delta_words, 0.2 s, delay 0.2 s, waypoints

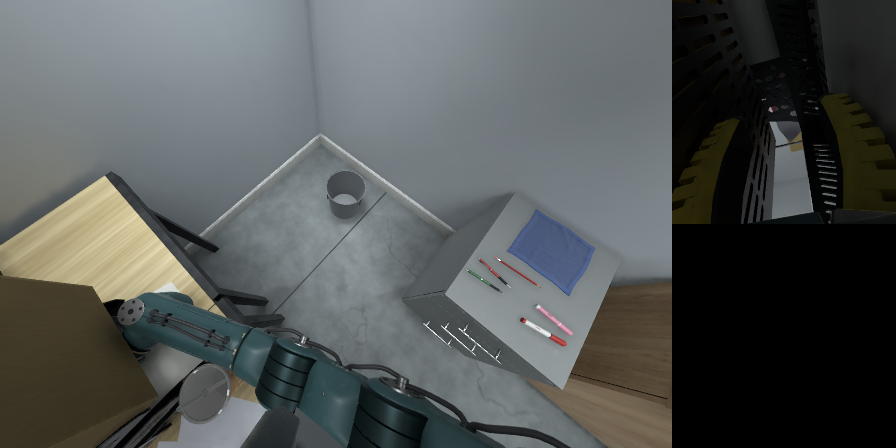R -500 498 -173, -66 0 -75, 0 100 0, 52. Base. Camera 660, 0 93 36, 100 0 0

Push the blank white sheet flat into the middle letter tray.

R right 10 away 10 cw 1 close 10 B500500500
